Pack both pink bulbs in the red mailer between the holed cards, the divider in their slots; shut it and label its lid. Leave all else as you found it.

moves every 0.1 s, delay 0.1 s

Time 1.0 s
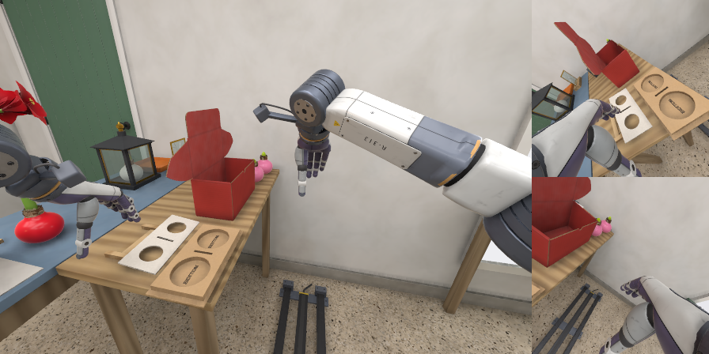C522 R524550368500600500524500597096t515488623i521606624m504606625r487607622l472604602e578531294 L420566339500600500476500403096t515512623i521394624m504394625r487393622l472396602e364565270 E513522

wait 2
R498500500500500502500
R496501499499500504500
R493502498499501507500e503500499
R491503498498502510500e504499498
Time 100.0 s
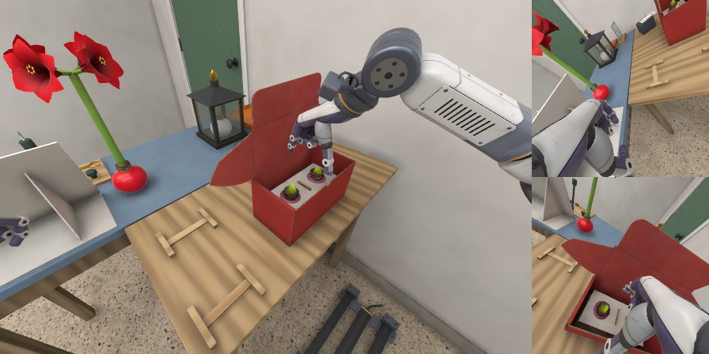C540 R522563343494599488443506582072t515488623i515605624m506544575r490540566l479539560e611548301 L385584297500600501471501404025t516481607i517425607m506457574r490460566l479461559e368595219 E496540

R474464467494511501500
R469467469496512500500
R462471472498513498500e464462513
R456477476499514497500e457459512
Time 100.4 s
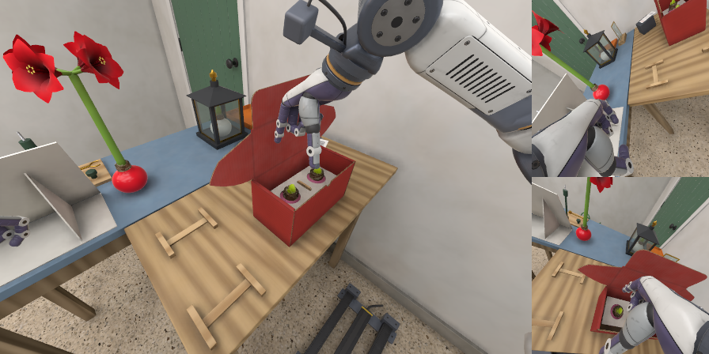C540 R511549329490598482457512589072t515488623i515605624m506544575r490540566l478539560e602537305 L385584297500600501471501404025t516481607i517425607m506457574r490460566l479461559e368595219 E496540

R451485482501515496500
R448496487503516496500
R447508493506516495500
R448517497507516494500e439475503
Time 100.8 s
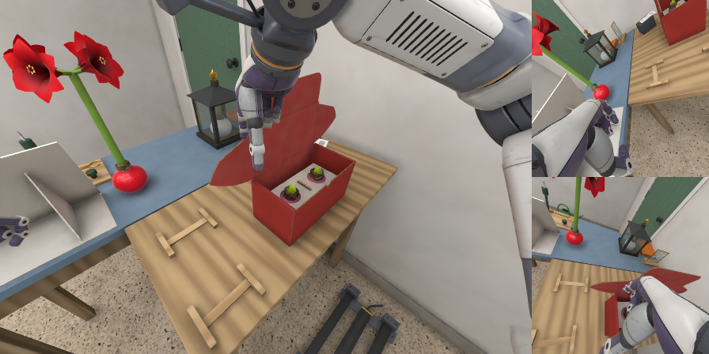C540 R490544323493599487478511597072t515488623i515605624m506544575r490540566l479539560e582521310 L385584297500600501471500404025t516481607i517425607m506457574r490460566l479461559e368595219 E496540

R454523501508515494500e444473495
R461524503508513495500e451479493
R474519503506510497500
R484513502504506498500
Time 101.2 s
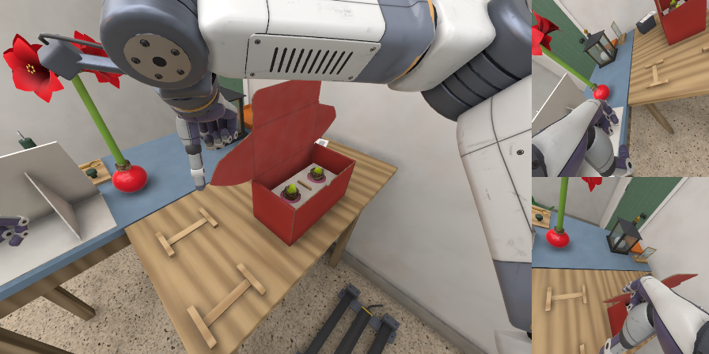C540 R473553324500600498499502600072t515488623i515605624m506544575r490540566l479539560e559511310 L385584297500600501471501404025t516481607i517425607m506457574r490460566l479461559e368595219 E496540

hold
R499502500501501500500
hold
R500500500
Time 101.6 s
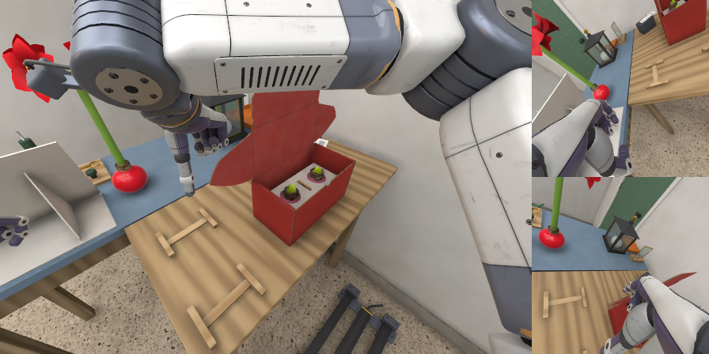C540 R470555324501600500503500600072t515488623i515605624m506544575r490540566l479539560e552511309 L385584297500600501471501404025t516481607i517425607m506457574r490460566l479461559e368595219 E496540

hold
hold
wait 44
R500507500
R500517500
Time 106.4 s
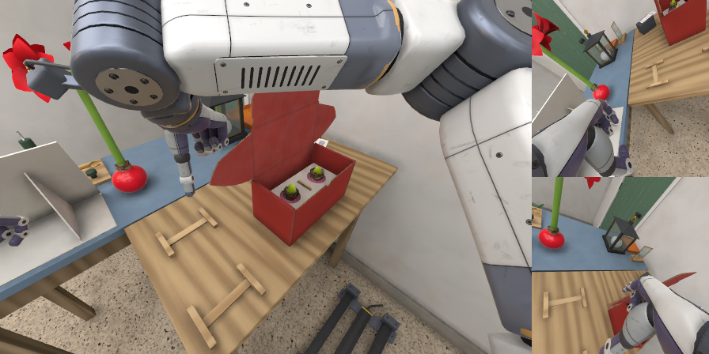C540 R470555324501600501503499600072t515488623i515605624m506544575r490540566l479539560e552511309 L385584297500600501471501404025t516481607i517425607m506457574r490460566l479461559e368595219 E496540

R502529499499500501500
R506535496
R518526486
R529512477
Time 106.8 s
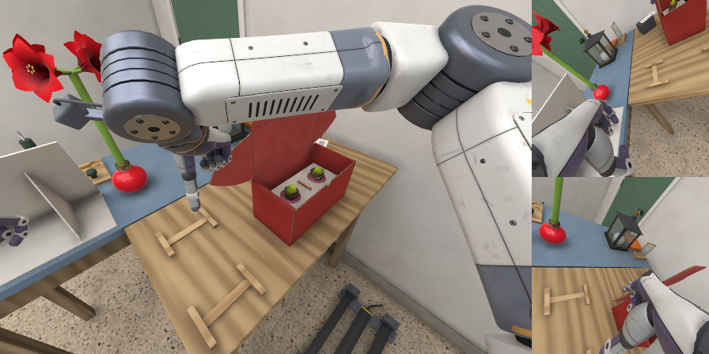C540 R471566324500600500503500600072t515488623i515605624m506544575r490540566l479539560e553516312 L385584297500600501471501404025t516481607i517425607m506457574r490460566l479461559e368595219 E496540

R538502476e532495496
R544499481e539495494
R546498491
R547498499i499502499
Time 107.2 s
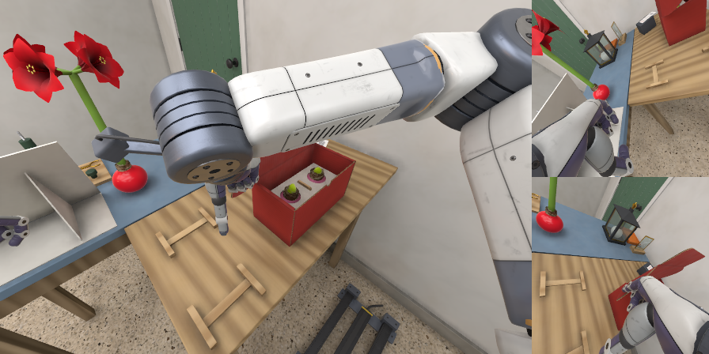C540 R485569315499600500503500600072t515488623i516605624m506544575r490540566l479539560e565515311 L385584297500600501471501404025t516481607i517425607m506457574r490460566l479461559e368595219 E496540

R546499508
R544499516
R540500524i498504498
R535500531
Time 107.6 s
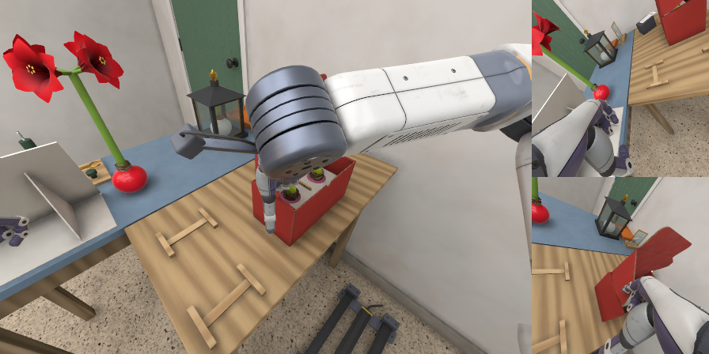C540 R504568317499600500503500600071t515488623i516603625m506544575r490540566l479539560e586519308 L385584297500600501471501404025t516481607i517425607m506457574r490460566l479461559e368595219 E496540

R528501537i498505498e531514489
R521501542e521511492
R512501545i499506498
R504501547
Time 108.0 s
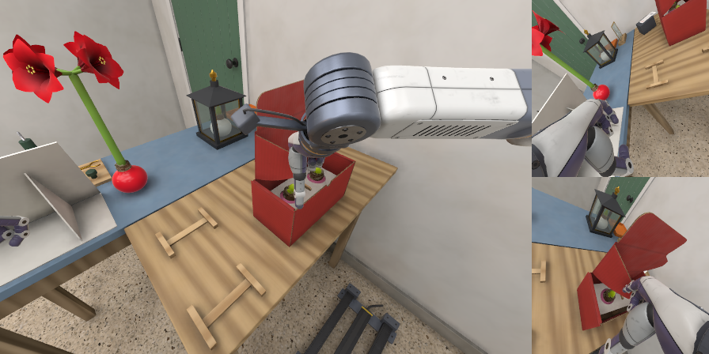C540 R516569331500600499503501600072t515488623i514606624m506544575r490540566l479539560e599525303 L385584297500600501471501404025t516481607i517425607m506457574r490460566l479461559e368595219 E496540

R496502546i500503499
R489503542
R488502532i501502499
R490501521i501501500
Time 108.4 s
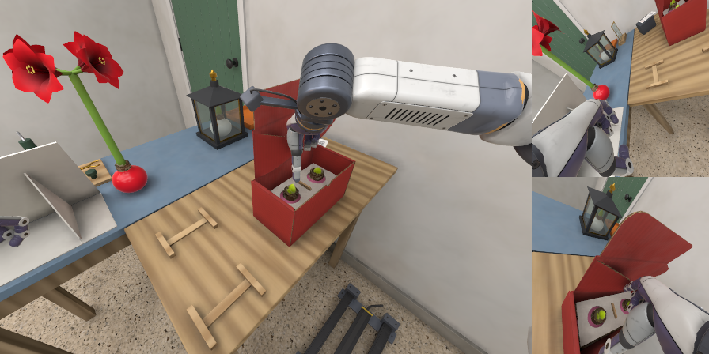C540 R516569350500600499503501600073t515488623i514608623m506544575r490540566l479539560e596529306 L385584297500600501471501404025t516481607i517425607m506457574r490460566l479461559e368595219 E496540

R494500510i501501500e493498503
Re497496500
Ri501501500
R500500499
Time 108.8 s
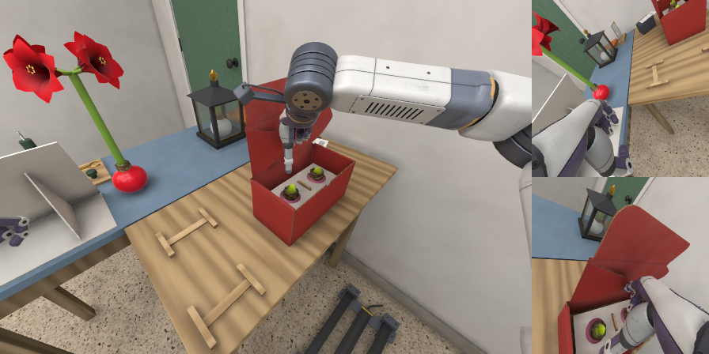C540 R513569356500600500503501600072t515488623i515606624m506544575r490540566l479539560e593529308 L385584297500600501471501404025t516481607i517425607m506457574r490460566l479461559e368595219 E496540

R502499495
R505498489i501501500
R510498479
R513497470
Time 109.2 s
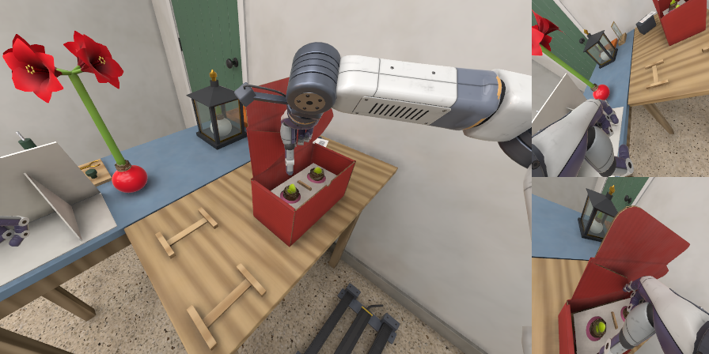C540 R514569353500600500503500600073t515488623i515606623m506544575r490540566l479539560e594528307 L385584297500600501471501404025t516481607i517425607m506457574r490460566l479461559e368595219 E496540

R513495464
R510494461
R506492460e509490489
R503490460i500499500e505488491
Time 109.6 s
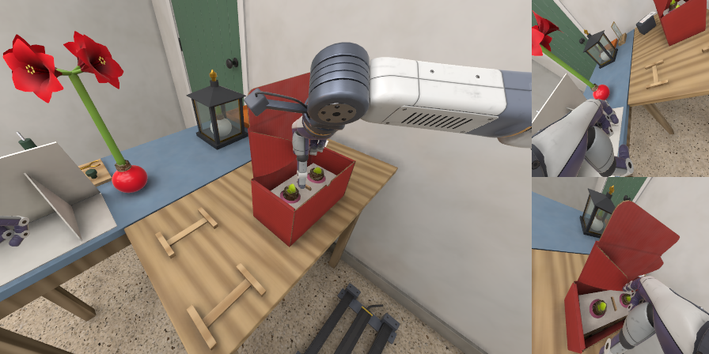C540 R519567340499600500503500600073t515488623i516607623m506544575r490540566l479539560e601528303 L385584297500600501471501404025t516481607i517425607m506457574r490460566l479461559e368595219 E496540

R499489462e500485493
R497490465
R497493473
R498495482
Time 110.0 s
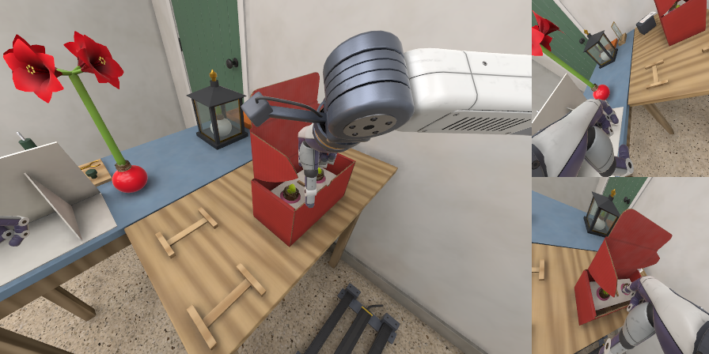C540 R519563324499600500503500600070t515488623i516602625m506544575r490540566l479539560e602522300 L385584297500600501471501404025t516481607i517425607m506457574r490460566l479461559e368595219 E496540

R500498492
R500499498
R500500500
hold
